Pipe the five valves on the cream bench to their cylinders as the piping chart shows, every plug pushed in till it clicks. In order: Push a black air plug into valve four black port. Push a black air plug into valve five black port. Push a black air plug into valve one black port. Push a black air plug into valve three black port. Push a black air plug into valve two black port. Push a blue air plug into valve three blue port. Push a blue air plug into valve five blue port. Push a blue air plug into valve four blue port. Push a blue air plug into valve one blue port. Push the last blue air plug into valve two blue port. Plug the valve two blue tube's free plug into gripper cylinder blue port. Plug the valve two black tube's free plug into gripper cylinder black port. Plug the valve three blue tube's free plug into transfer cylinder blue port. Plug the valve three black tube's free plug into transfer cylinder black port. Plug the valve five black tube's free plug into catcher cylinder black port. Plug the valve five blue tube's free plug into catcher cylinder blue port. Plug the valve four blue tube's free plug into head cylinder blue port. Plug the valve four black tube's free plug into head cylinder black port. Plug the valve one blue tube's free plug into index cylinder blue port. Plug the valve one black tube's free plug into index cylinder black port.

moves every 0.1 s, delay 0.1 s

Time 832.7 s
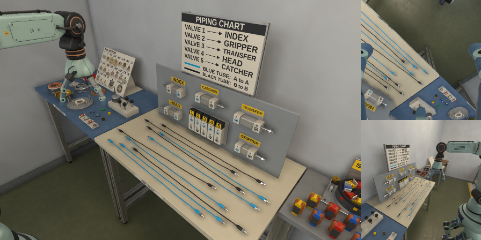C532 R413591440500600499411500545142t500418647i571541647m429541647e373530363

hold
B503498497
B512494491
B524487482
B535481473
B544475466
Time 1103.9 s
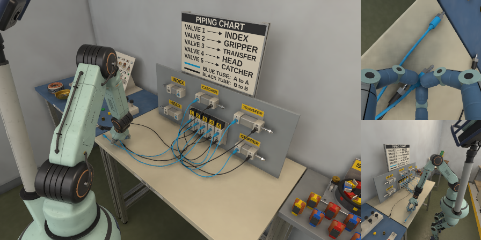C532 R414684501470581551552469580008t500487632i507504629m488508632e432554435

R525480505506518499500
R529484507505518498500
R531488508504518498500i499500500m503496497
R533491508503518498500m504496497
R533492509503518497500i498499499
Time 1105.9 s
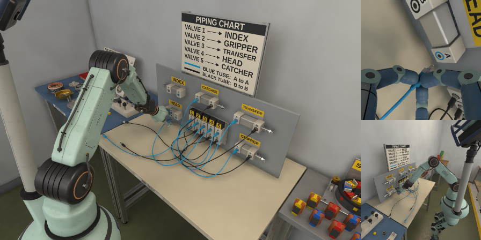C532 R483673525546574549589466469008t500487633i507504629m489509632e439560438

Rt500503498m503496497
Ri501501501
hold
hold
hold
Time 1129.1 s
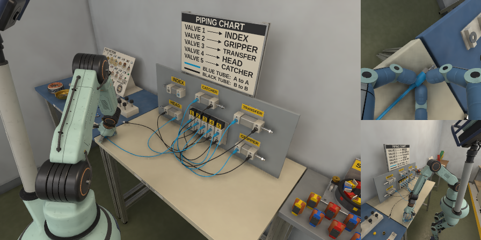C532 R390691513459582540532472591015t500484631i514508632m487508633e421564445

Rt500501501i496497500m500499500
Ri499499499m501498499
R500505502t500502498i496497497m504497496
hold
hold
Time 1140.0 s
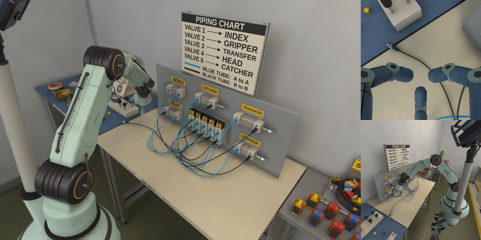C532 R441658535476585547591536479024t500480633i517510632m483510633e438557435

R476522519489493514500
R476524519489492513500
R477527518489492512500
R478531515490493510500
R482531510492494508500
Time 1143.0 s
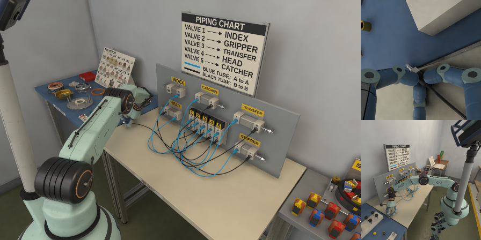C532 R414692548445582514580557480010t500488630i513506632m488504632e435604461

R506475497502509504500t500500501m507499496
R508474495502515506500
R511475494502518506500i494499496
R512477494502519505500i493499496
R513478494502519504500
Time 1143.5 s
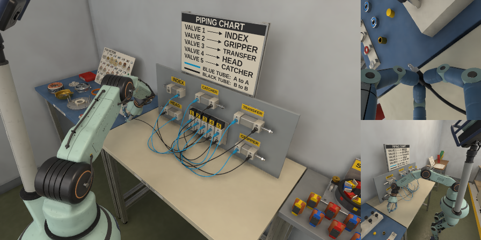C532 R418679546444577530568564465010t500488631i513506632m488504632e438588455

R514480493501518503500
R516481492501519502500
R516481492501519501500m507500496
R516481492501519501500
R516482491501519500500
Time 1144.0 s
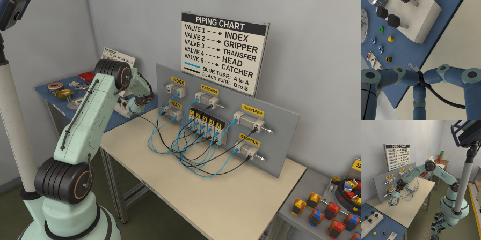C532 R427668543455574550549568445010t500488631i512506632m488504632e439570445

R517482491502519499500
R517482492502519499500
R517482492501519499500t500499501
R517481492501519499500m508500495
R517481492501519499500
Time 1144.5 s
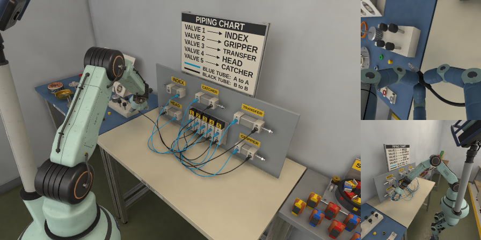C532 R437658539477572565528569433010t500488631i512506632m488504632e437557435

R517481492501519498500
R517481492500520498500
R517481491500519498500i493499496
R518480492501519499500
R518480492501520499500
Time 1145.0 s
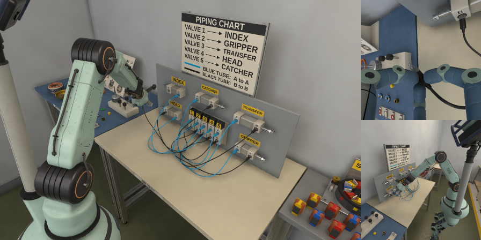C532 R447648535503571570505570429010t500487632i512506632m488504632e433547426

R518481492500520499500
R518482493500519500500
R519482494500519501500
R519483495500519501500
R521484498500519501500
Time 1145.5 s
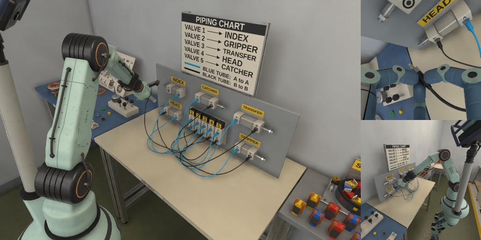C532 R458638531528571565479570432010t500487632i512506632m488504632e430543420

R522486501499520502500
R523492506499520503500
R523497511499518503500
R521503514499514503500
R517506515500510502500
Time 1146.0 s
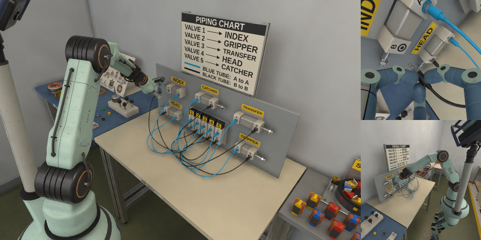C532 R470633534544574551453568443010t500487632i513506632m488505632e430545424

R509505510
hold
R500499500
hold
Ri491498495m509499494
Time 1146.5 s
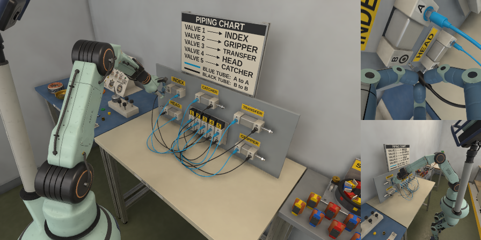C532 R474635537546574549449567446010t500487632i513506632m488505632e432550429

R502500503500498501500t500501500i491498494m510499493
R505500506499496501500i490498494
R505501506499496500500i491498494
R504501505
R504500504
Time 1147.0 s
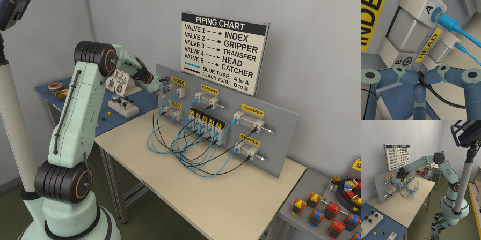C532 R475635539544575550451566443010t500488632i512506632m488505632e433551430

R505500504501500500500
R505500504503501497500
R504499504505501495500
R504499504507500493500
R505500505507500494500t500502498i493496496m508497496
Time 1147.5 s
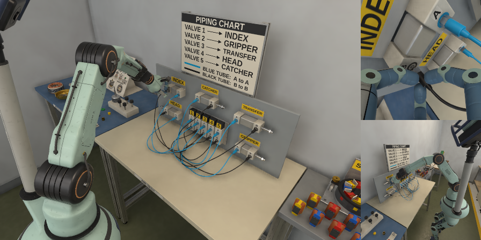C532 R478635541548570553454571447010t500488632i512507632m488506632e433552431

R503500504504500496500
Rt500502498i493496496
Rm507497496
hold
R501500500
hold
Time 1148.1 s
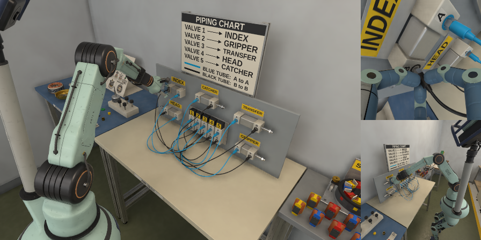C532 R478635542551565557458576451008t500490630i513506632m489505632e433552431

hold
R501500501
hold
R500500500
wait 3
Ri494498497m506498497
Ri498499499m502499499
Rt500499500i501501500m499501500
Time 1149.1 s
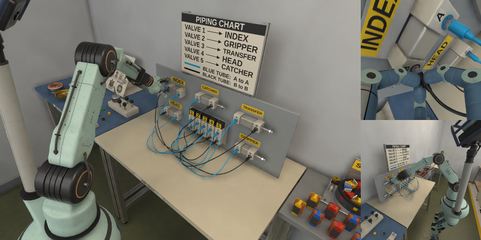C532 R478635542551565557458576451008t500490630i513506632m489505632e433551431

Rt500496500i503502500m497502500
Rt500495500i504502500m496502500
Rm497502500
Rt500497501i501501500m498502500
Rt500497502
Rt500497502i500501500m499502500
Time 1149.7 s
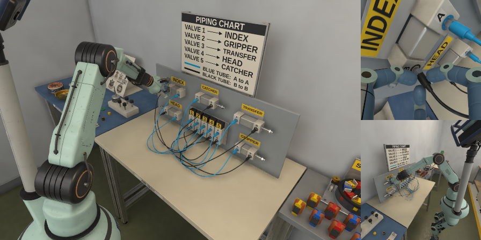C532 R478635542551565557458576451018t500485630i516508632m484508632e433552431

R500501500503500497500t500498502
R499501499506501494500
R497502497509502492500t500499501i500501501
R496502495510502491500
R495503495511501491500
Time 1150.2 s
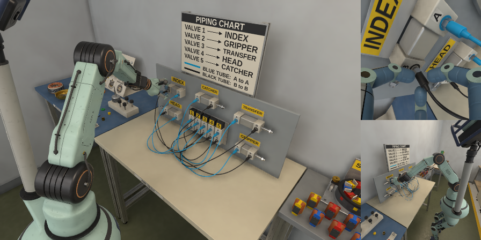C532 R478635541557554561464584459021t500482633i516509632m484509632e432551431

R495502496512501490500
R495502496512501490500
R495503496511501491500t500505500i495497500m504498501
R497502498507501494500
Rt500505500i495497500m504498500
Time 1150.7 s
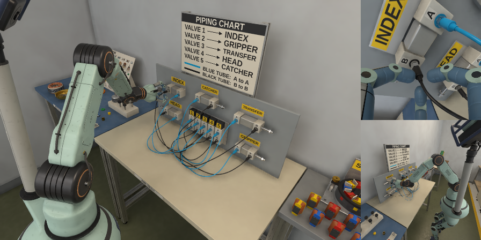C532 R475636539565531569479595477017t500484633i514508633m485508633e430553434

R501500501t500504500i495497500m505497500
R502501501t500504500i495497500m505497500
R502501502t500504500i495497500m505497500
R503501503t500504500i499500499m505497499
R505500505t500504501m501500500
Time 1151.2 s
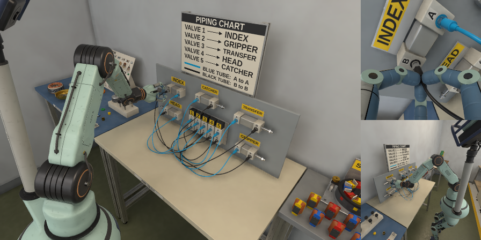C532 R476636539566530569480596479004t500491632i509505634m491505633e429554435

R508500508t500502499i494496496m506497496
R510501510t500503497i490493493m509494493
R512502511t500500499i493494496m506495496
R512502511t500501500
hold
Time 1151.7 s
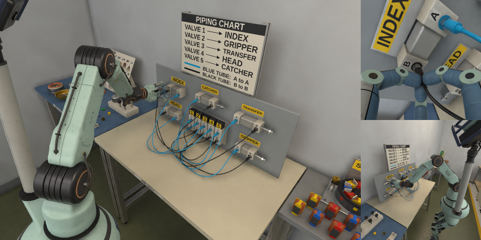C532 R477635541566530569479595478004t500492630i510506632m491505632e430555436

R505501505
R502501502
R502502502
R502502502
hold
hold
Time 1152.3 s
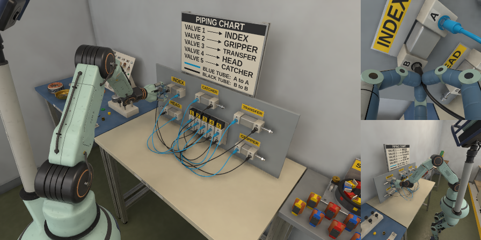C532 R477635540566529569480596479003t500491631i509505633m491504633e430555436

R501501501t500499500i495498498m503499498
R499500499t500490502i505503500m494504500
R498500498t500480504i516510501m484510501
R497498497t500480502i519512501m481512501
R496492496t500485500
R495485495499500501500t500493499
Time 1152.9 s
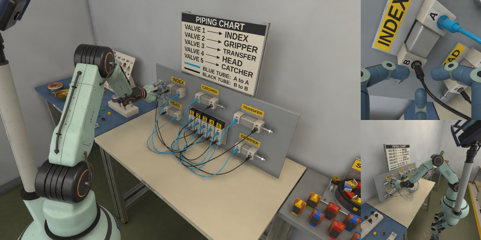C532 R476635539566530569480596479039t500472634i523514634m477513633e430554435

R492477491495500505500t500497500
R488471487492500508500
R486469486491500509500
R488471487491500509500
R489473489491500508500
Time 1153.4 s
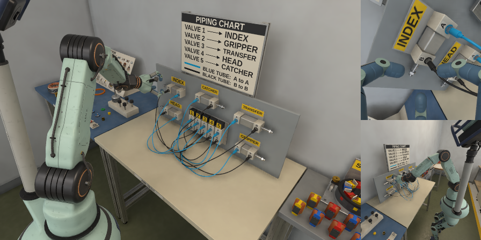C532 R470621533562544565469590468050t500467634i528516634m472516634e427544423

R490475490492500508500
R490476490493500507500
R490476490492500507500
R490475489492500508500
R490476490492500508500
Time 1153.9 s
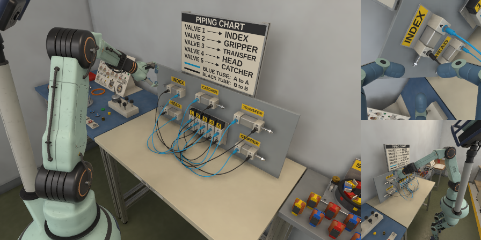C532 R464608528555561557458579456050t500467634i528516634m472516634e425537412

R494485493
hold
hold
hold
R500500500
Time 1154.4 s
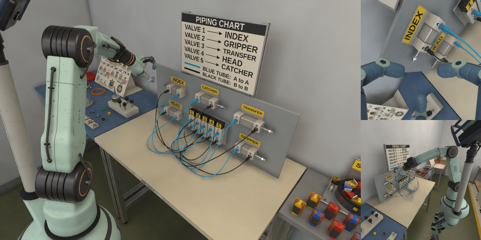C532 R462603525551567554454575452050t500467634i528516634m472516634e425535408

hold
hold
hold
hold
hold
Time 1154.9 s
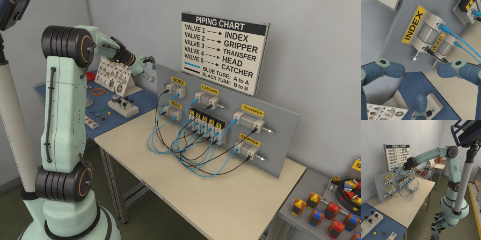C532 R462603525551567554454575452050t500467634i528516634m472516634e425535408

hold
hold
hold
hold
hold
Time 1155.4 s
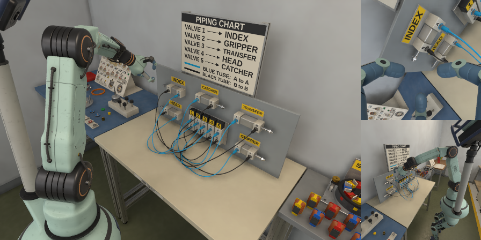C532 R462603525551567554454575452050t500467634i528516634m472516634e425535408

done
